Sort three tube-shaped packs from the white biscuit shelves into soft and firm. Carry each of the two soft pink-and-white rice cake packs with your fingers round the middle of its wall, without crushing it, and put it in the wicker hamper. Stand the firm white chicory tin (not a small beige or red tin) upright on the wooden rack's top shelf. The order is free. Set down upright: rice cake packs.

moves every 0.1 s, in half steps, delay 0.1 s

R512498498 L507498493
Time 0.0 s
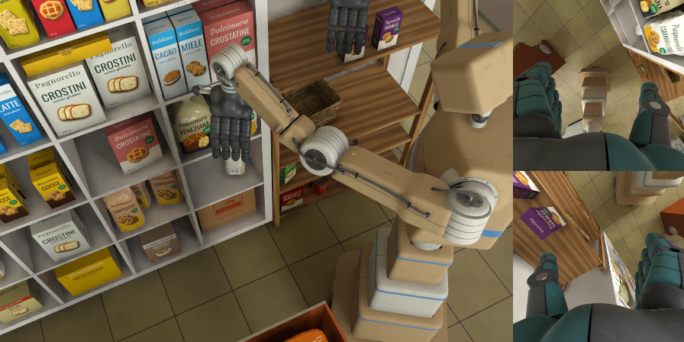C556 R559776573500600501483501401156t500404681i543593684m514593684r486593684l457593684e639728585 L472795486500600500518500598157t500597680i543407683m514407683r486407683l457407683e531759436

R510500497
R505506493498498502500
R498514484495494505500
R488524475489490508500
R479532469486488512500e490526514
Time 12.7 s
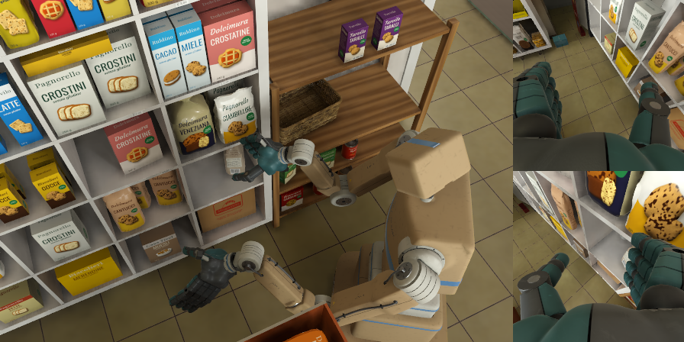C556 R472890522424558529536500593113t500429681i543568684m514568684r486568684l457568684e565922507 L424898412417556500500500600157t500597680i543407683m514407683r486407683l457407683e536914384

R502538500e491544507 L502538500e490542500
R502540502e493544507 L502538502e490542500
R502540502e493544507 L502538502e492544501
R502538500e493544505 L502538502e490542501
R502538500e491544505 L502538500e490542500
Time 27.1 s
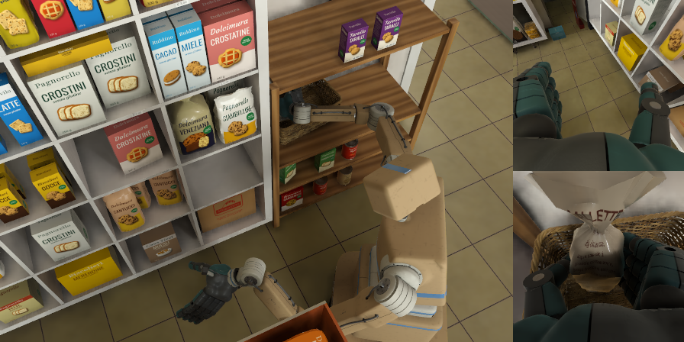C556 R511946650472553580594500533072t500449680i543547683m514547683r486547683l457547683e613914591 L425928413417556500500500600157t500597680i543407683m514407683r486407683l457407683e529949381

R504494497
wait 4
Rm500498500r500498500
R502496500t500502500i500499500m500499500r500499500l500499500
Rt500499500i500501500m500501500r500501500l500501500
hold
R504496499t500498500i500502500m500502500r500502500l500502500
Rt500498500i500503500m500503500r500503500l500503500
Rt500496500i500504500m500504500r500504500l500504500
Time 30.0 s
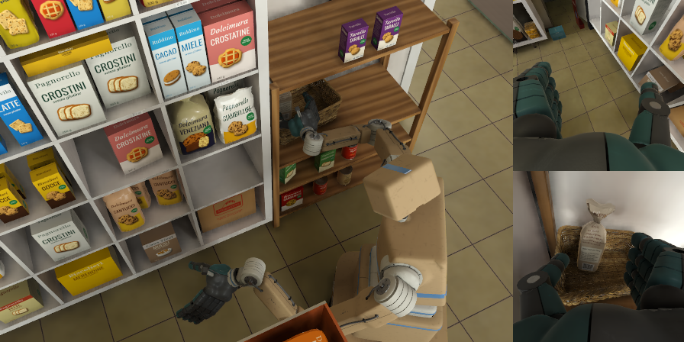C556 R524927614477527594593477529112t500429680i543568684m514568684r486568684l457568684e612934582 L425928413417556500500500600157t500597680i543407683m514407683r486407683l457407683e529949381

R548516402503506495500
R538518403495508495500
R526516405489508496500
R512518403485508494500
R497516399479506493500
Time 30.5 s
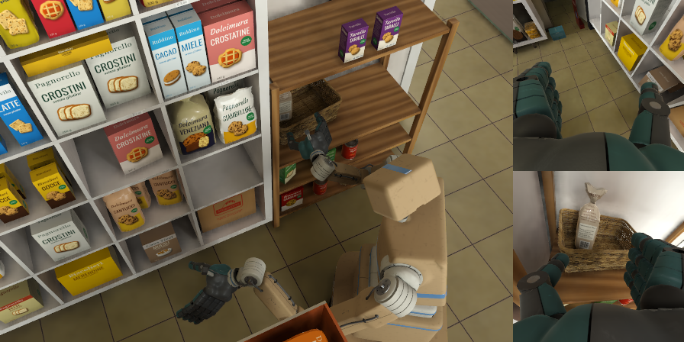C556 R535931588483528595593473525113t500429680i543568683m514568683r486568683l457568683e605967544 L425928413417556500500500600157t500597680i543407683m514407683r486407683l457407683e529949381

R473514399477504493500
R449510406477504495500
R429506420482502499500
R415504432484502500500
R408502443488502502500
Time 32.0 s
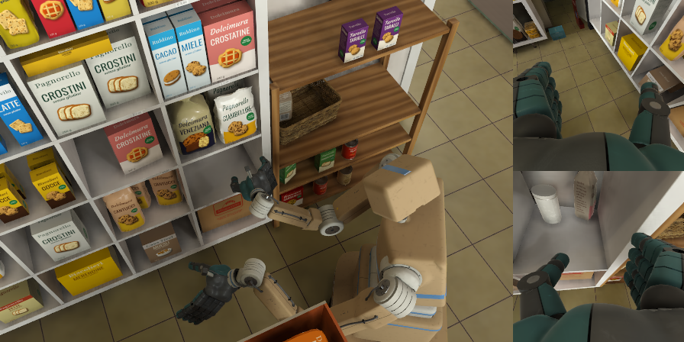C556 R472940541482548586594483529113t500429680i543568683m514568683r486568683l457568683e554952493 L425929412417556500500500600157t500597680i543407683m514407683r486407683l457407683e529949381

R411518554504480514500
R416516561502478514500
R417512567502478514500
R422508570502478514500
R424502572500478512500
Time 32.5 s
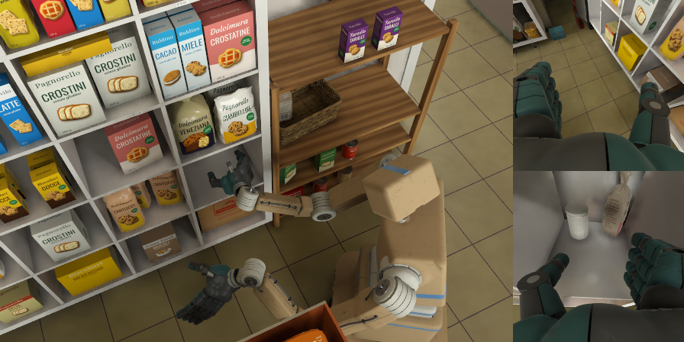C556 R447945554463542583589491544113t500429680i543568684m514568684r486568684l457568684e548948508 L425929412417556500500500600157t500597680i543407683m514407683r486407683l457407683e529949381

R431498567500480510500
R442494559500484510500
R455492549499486508500
R466490540499488506500
R482492525499492504500
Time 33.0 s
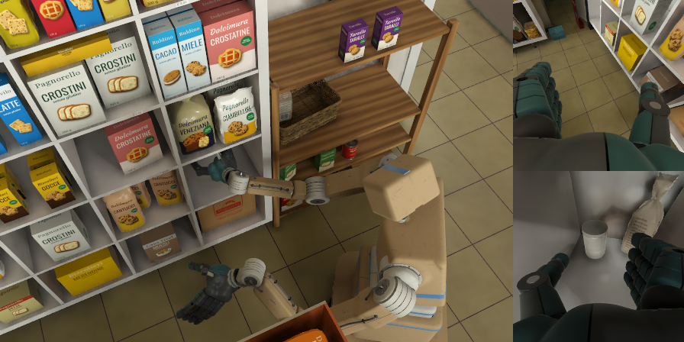C556 R428945570447538576582498557113t500429680i543568684m514568683r486568684l457568684e544941522 L425929412417556500500500600157t500597680i543407683m514407683r486407683l457407683e529949381

R494494511
hold
hold
hold
hold
hold
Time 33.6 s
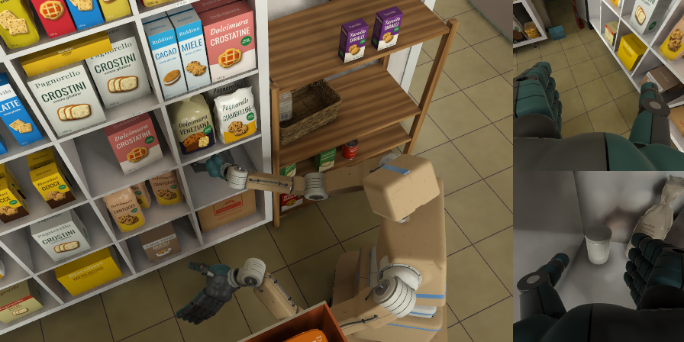C556 R426945573444538574580500560113t500429680i543568683m514568683r486568683l457568683e543940525 L425929412417556500500500600157t500597680i543407683m514407683r486407683l457407683e529949381

R502498502
hold
hold
hold
R504500499 L502500500
R504514499e494510499 L502514500e496516503
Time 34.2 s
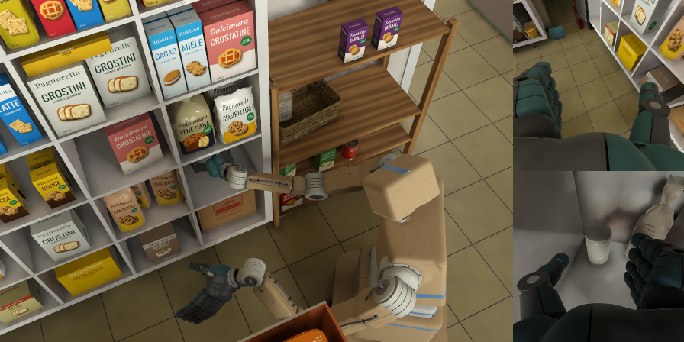C556 R425945573444537574580500560113t500429680i543568683m514568683r486568683l457568683e543940525 L425929412417556500500500600157t500597680i543407683m514407683r486407683l457407683e529949381

R502534500e490534500 L502534500500500498500e494534501
R502552500500500498500e490548501 L500550500e492548501
R502552500e492550501 L500552500e496552501
R502542500e492548501 L502544500e496550501
R502534500e490546501 L502536500e492546499
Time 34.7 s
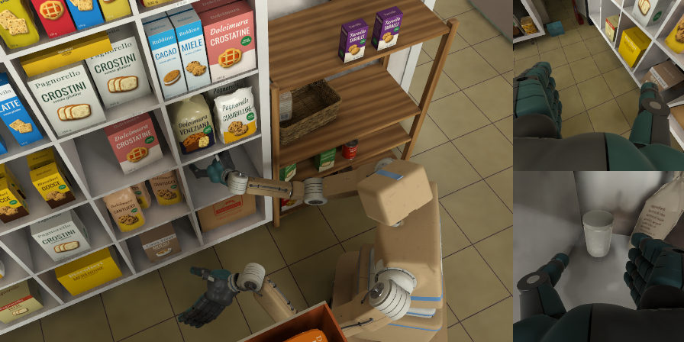C556 R426958573444538574580500560113t500429680i543568683m514568683r486568683l457568683e543950525 L425941412418557500500500600157t500597680i543407683m514407683r486407683l457407683e529959381

R502530500e488546502 L502532500e488544500
R504526499e488546504 L502528500e486542498
R502514500e487542506 L502514500500500502500e479536497
R502496500500500502500 L504496499
hold
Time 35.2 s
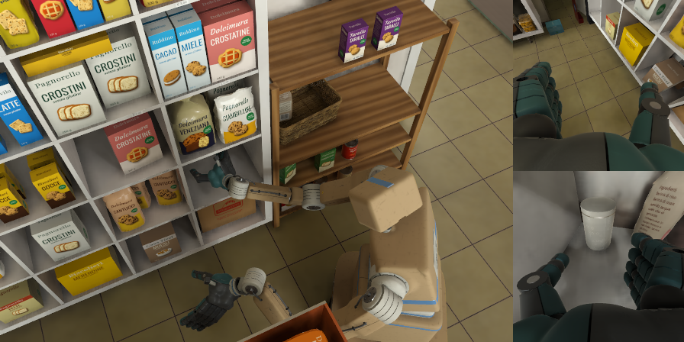C556 R426965573444538574580500560113t500429680i543568683m514568683r486568683l457568683e542964527 L425949412417556500500500600157t500597680i543407683m514407683r486407683l457407683e525970379

hold
hold
hold
R491500518t500503500i500497500m500497500r500497500l500497500
R477500536t500502500i500499500m500499500r500499500l500499500
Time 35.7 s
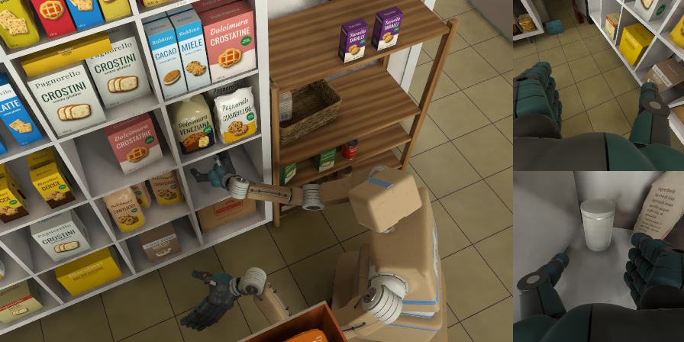C556 R425965573444538574580500560113t500429680i543568683m514568683r486568683l457568683e542965527 L425948412417556500500500600157t500597680i543407683m514407683r486407683l457407683e525970379

R465502552502500502500t500505500i500498500m500498500r500498500l500498500
R459506561502498502500i500496500m500496500r500496500l500496500
R453504566t500503500i500498500m500498500r500498500l500498500
R455500565i500498500m500498500r500498500l500498500
R462496556500498502500t500503500
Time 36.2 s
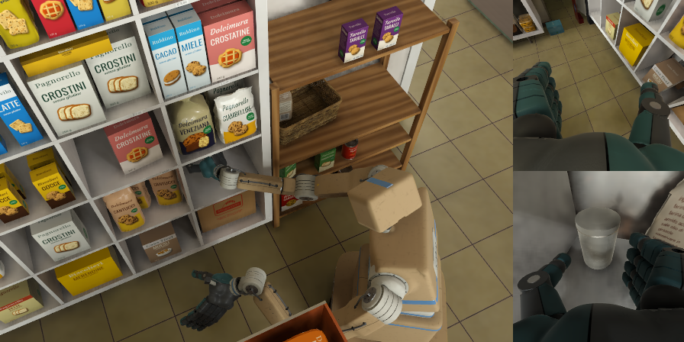C556 R414967589444536574579500561105t500433680i543564683m514564683r486564683l457564683e535954533 L425948412417556500500500600157t500597680i543407683m514407683r486407683l457407683e525970379

R469494547t500501500i500499500m500499500r500499500l500499500
R476492540
R484492529502500500500i500499500m500499500r500499500l500499500
R498494512
hold
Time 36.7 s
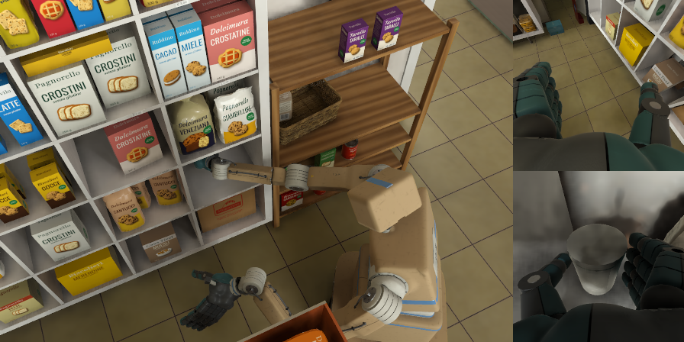C556 R405967600443535574579499561104t500434680i543564683m514564683r486564683l457564683e525936533 L425948412417556500500500600157t500597680i543407683m514407683r486407683l457407683e525970379

R512494498
hold
Rt500503500i500497500m500497500r500497500l500497500
Rt500508500i500491500m500491500r500491500l500491500
Rt500512500i500488500m500488500r500488500l500488500
Rt500512500i500488500m500488500r500488500l500488500
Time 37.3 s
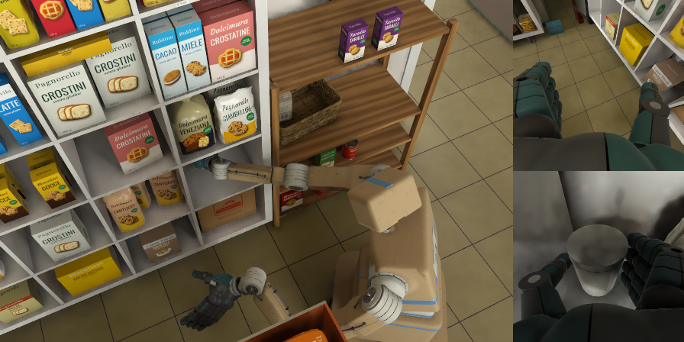C556 R405967600443535574579499561095t500437680i543559683m514559683r486559683l457559683e524934533 L425948412417556500500500600157t500597680i543407683m514407683r486407683l457407683e525970379

Rt500512500i500488500m500488500r500488500l500488500
Rt500512500i500488500m500488500r500488500l500488500
Rt500499500i500488500m500488500r500501500l500499500
Ri500488500m500488500l500502500
Ri500488500m500488500
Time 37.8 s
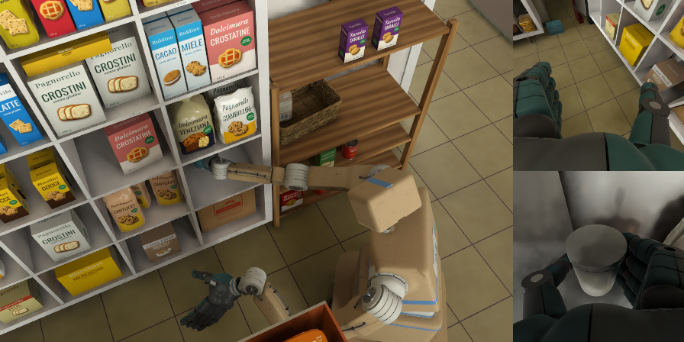C556 R405967600443535574579499561078t500443681i543547684m514547684r486547684l457547684e524934533 L425948412417556500500500600157t500597680i543407683m514407683r486407683l457407683e525970379

Rt500501500i500488500m500488500
Rt500501500i500488500m500488500
Rt500501500i500487500m500487500
Rt500501500i500497500m500497500r500499500l500499500
Rt500508500i500497499m500497499r500498499l500498499
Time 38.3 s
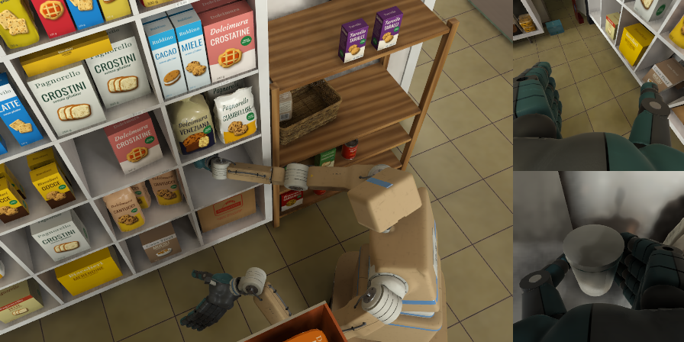C556 R405967600443536574579499561079t500439680i543544684m514544684r486544684l457544684e524934533 L425948412417556500500500600157t500597680i543407683m514407683r486407683l457407683e525970379

Rt500515500i500495499m500495499r500495499l500495499
Rt500520499i500493499m500493499r500494499l500494499
Ri500493499m500493499l500494499
Rr500493499l500493499
Rm500492499
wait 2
R515484494
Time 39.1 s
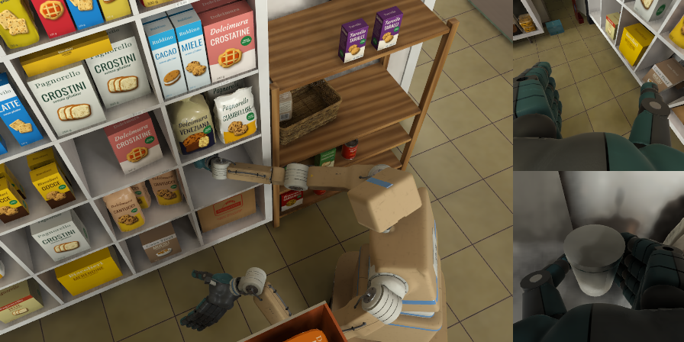C556 R405967600443536574579499561076t500442680i543544684m514544684r486544684l457544684e524934533 L425948412417556500500500600157t500597680i543407683m514407683r486407683l457407683e525970379

R518474487
R522470474
R531470461500498502500
R543472447
R552468440500496502500
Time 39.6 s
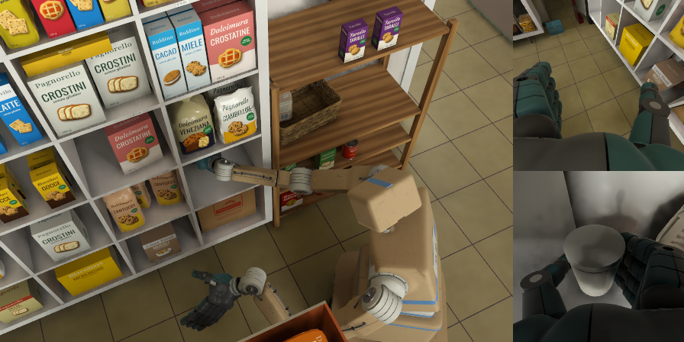C556 R410962594442536574579500562076t500442680i543544684m514544684r486544684l457544684e530945535 L425948412417556500500500600157t500597680i543407683m514407683r486407683l457407683e525970379

R558462431500494502500
R564458426502494500500
R567456421502494500500
R569458421500494502500
R570458425500494502500
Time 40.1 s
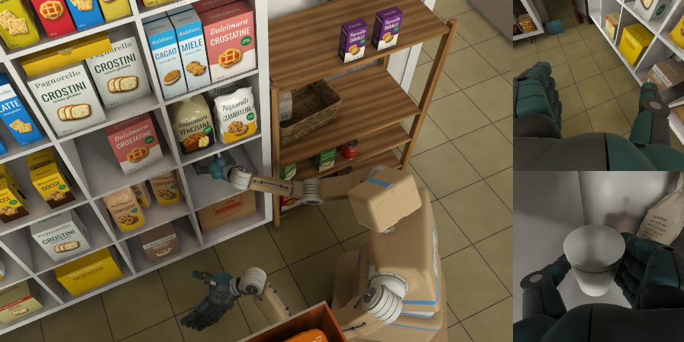C556 R427953574438535570575500566076t500442680i543544684m514544684r486544684l457544684e541963533 L425948412417556500500500600157t500597680i543407683m514407683r486407683l457407683e525970379

R570456425502492500500
R570452427502492500500
R570448429500492500500
R569440433500490500500
R567436437500490500500
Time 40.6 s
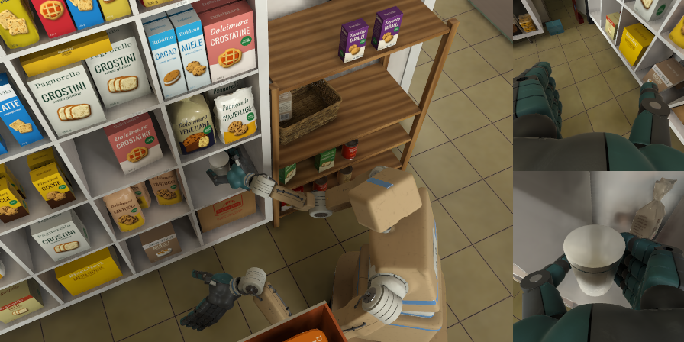C556 R446941554433535565569500572076t500442680i543544684m514544684r486544684l457544684e549973523 L425948412417556500500500600157t500597680i543407683m514407683r486407683l457407683e525970379

R565432438498490500500
R566430440498490500500
R566426441500490500500
R567426445500488500500
R559432451500490500500
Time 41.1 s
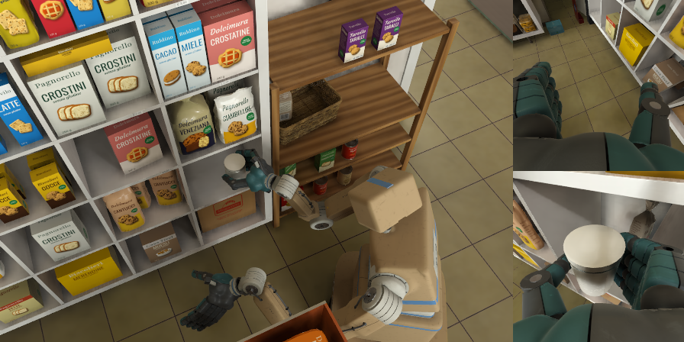C556 R463924538426535558562500579076t500442680i543544684m514544684r486544684l457544684e548974510 L425948412417556500500500600157t500597680i543407683m514407683r486407683l457407683e525970379

R551438460500490500500
R542446467500492500500
R533456477500494500500
R520472487
hold
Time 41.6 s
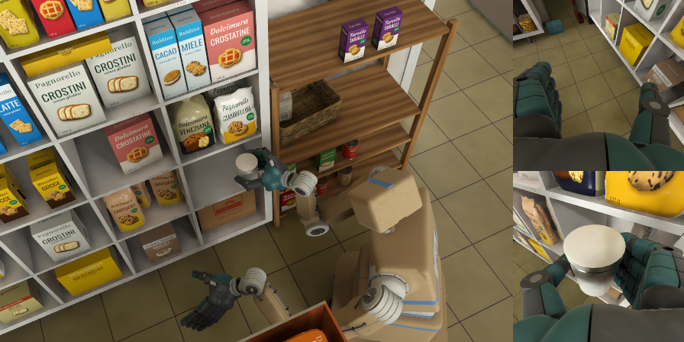C556 R475911529422536551555501583076t500442680i543544684m514544684r486544684l457544684e542968500 L425948412417556500500500600157t500597680i543407683m514407683r486407683l457407683e525970379

R502494500
hold
R502494500
hold
R502494500 L502494502
R504488499 L502488502
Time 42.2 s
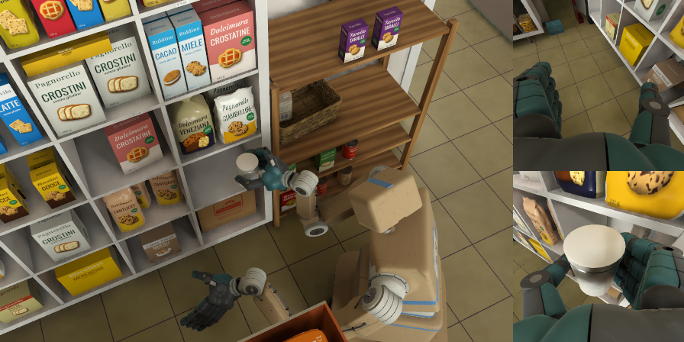C556 R475911529422536552555500583076t500442680i543544684m514544684r486544684l457544684e541966499 L425948412417556500500500600157t500597680i543407683m514407683r486407683l457407683e525970379

R504478501e506488511 L502478502e503484504
R504470501500500502500e512478510 L502468500500500502500e507472505
R504462499e515472508 L502460500e509466507
R504462499e514466510 L502462500e509462507
R502452500e512458512 L502452502e507454507
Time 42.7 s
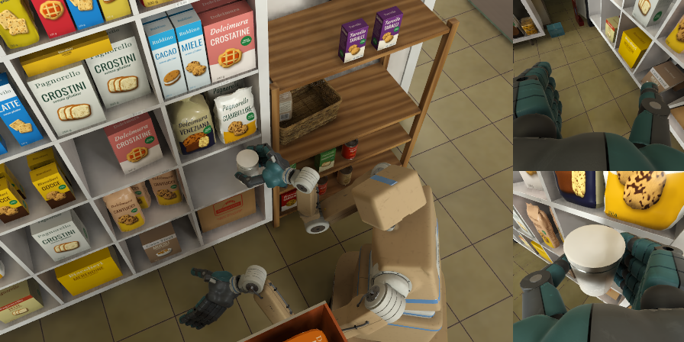C556 R475904528422535552555501583076t500442680i543544684m514544684r486544684l457544684e541961499 L425941412417555500500499600157t500597680i543407683m514407683r486407683l457407683e525965379

R504446501e508452515 L504444501e505448507
R504446499e508450515 L502444500e503448508
R502450500e510454513 L502450500e505450507
R502454500e514458510 L502456500e509454507
R504456501e515460508 L502456502e509456507
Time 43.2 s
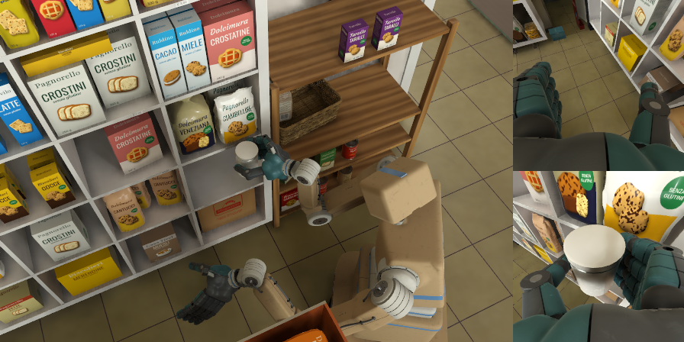C556 R475890528422535552555501583076t500442680i543544684m514544684r486544684l457544684e543948501 L425928412417555500500500600157t500597680i543407683m514407683r486407683l457407683e527951380

R504456499e513460508 L502454502e509456507
R502456500e513460508 L502456502e509456507
R502456500e513460508 L502456500e509454507
R502454500e511458508 L502454500e507454507
R504454499e511458508 L502454502e507454507
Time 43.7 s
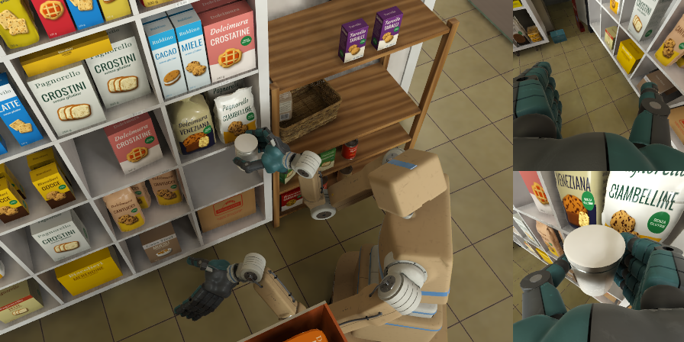C556 R475879528422535552555501583076t500442680i543544684m514544684r486544684l457544684e546936501 L425917412417555500500500600157t500597680i543407683m514407683r486407683l457407683e529939381

R504456501e513462506 L502458502e509456507
R502456502e511460508 L502456502e507454507
R502456500e511458506 L502454502e507454505
R502454500e509458507 L504454499e505452505
R504456499e509458507 L504456499e505454505
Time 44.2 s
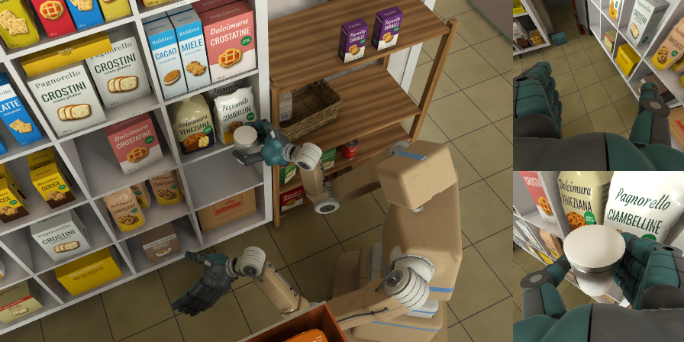C556 R475868528422535552555501583076t500442680i543544684m514544684r486544684l457544684e549924502 L425905412417556500500500600157t500597680i543407683m514407683r486407683l457407683e531927382

R504458501e509460507 L502458500e505456505
R502460500e511462506 L502460500e505456505
R502458500e511460506 L502458500e505456505
R502458500e509458507 L502456502e505454505
R502456500e507458507 L502454502e503452506
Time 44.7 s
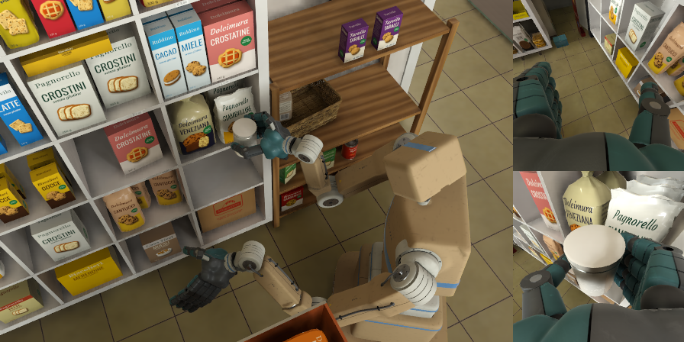C556 R475857529422535552555501583076t500442680i543544684m514544684r486544684l457544684e551913501 L425895412417556500500500600157t500597680i543407683m514407683r486407683l457407683e533915383

R504458501e509460507 L502458502e503454506
R504456501e507458507 L502458502e503454506
R502456500e507458507 L502458502e503454506
R502458500e507458505 L502458500e503454506
R502458500e505458507 L504458499e503454504
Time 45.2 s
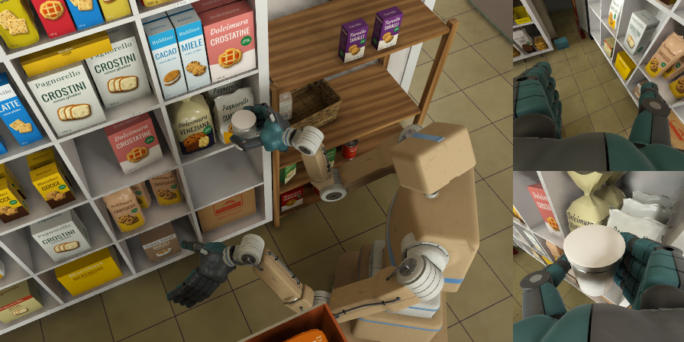C556 R475847528422535552555501583076t500442680i543544684m514544684r486544684l457544684e553901502 L425884412417556500500500600157t500597680i543407683m514407683r486407683l457407683e534903384

R504458501e505458507 L504456499e501454504
R504460501e505460507 L502460502e501454506
R502460502e505460507 L502460502e501454506
R502460500e505460505 L502460502e501454504
R502464500500500500500e509464505 L502464500500500500500e503458504
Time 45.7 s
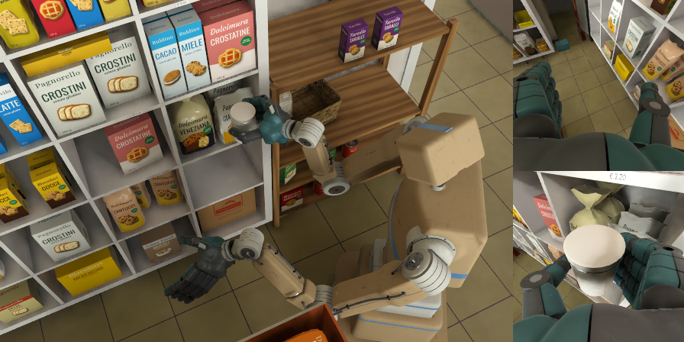C556 R475837529422535552555501583076t500442680i543544684m514544684r486544684l457544684e555890501 L425874412417556500500500600157t500597680i543407683m514407683r486407683l457407683e536892384

R502472500e512470500 L502472500e507462505
R502482502e509480503 L502482502e505474505
R504490501e503490506 Le499486504
hold
hold
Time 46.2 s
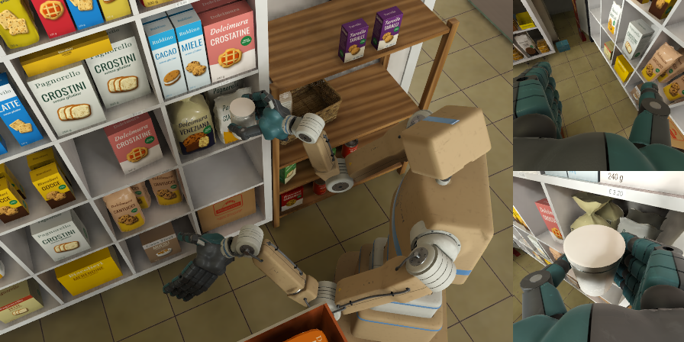C556 R475832529422535552555500583076t500442680i543544684m514544684r486544684l457544684e557884501 L425870412417556500500500600157t500597680i543407683m514407683r486407683l457407683e537885385

hold
hold
R506494501
R522492511500504500500
R540488522500510500500
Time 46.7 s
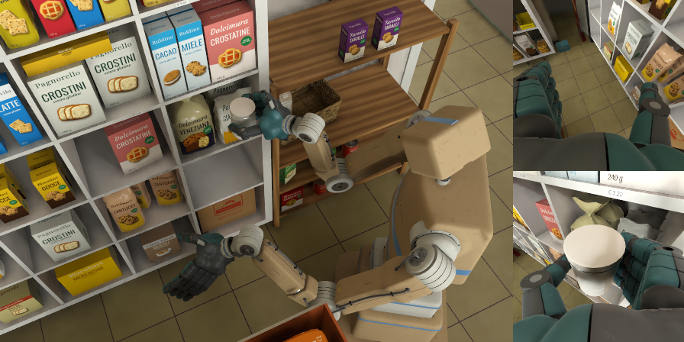C556 R475832529422535552556500583076t500442680i543544684m514544684r486544684l457544684e557884501 L425870412417556500500500600157t500597680i543407683m514407683r486407683l457407683e537885385

R558482534500516500500
R571480542500520500500
R580478547500522502500
R585478552502524502500
R587476556505526503500
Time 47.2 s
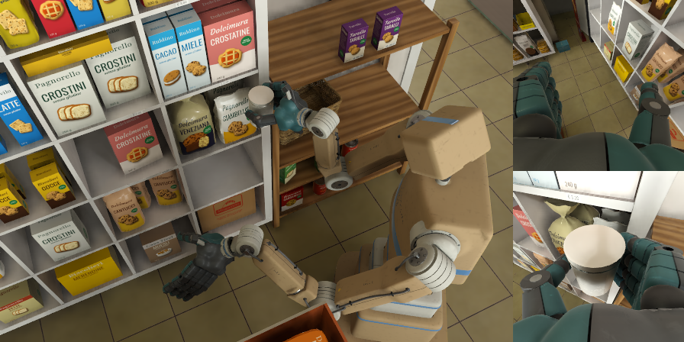C556 R493828539431534564568501573076t500442680i543544684m514544684r486544684l457544684e557884503 L425870412417556500500500600157t500597680i543407683m514407683r486407683l457407683e537885385

R586476558507526505500
R580476563509526507500
R574478572511524508500
R559478584516522512500
R544480592518518511500
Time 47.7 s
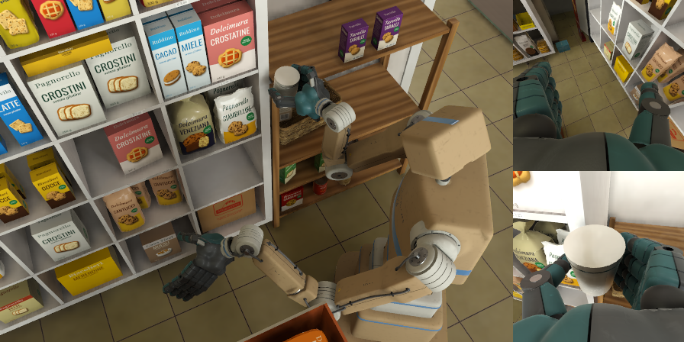C556 R514823557445524580582501557076t500442680i543544684m514544684r486544684l457544684e559886514 L425870412417556500500499600157t500597680i543407683m514407683r486407683l457407683e537885385

R523484598516512512500
R507488598514508510500
R496498596
R493504588500498498500
R493510576493496493500
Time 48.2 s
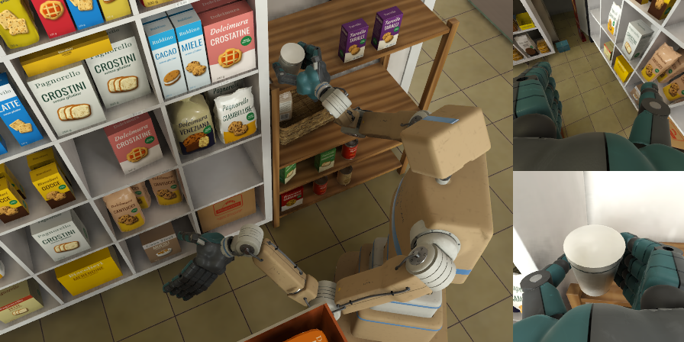C556 R517821583450510586587501550076t500442680i543544684m514544684r486544684l457544684e580881558 L425870413417556500500500600157t500597680i543407683m514407683r486407683l457407683e537885384

R498514567486496490500 L503496495
R505518558482498489500
R512518553480500487500
R515516548480502487500
R518516542482502489500
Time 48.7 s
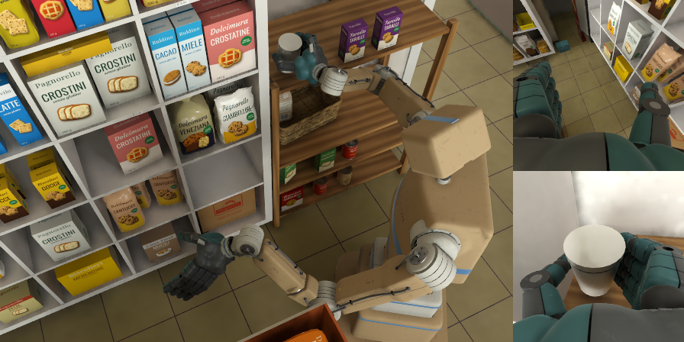C556 R517826601451526583586500551076t500442680i543544684m514544684r486544684l457544684e604854586 L425869413417556500500500600157t500597680i543407683m514407683r486407683l457407683e537885384

R517520530487500492500
R513522518491500495500
R507522507
R504518501
R504508497
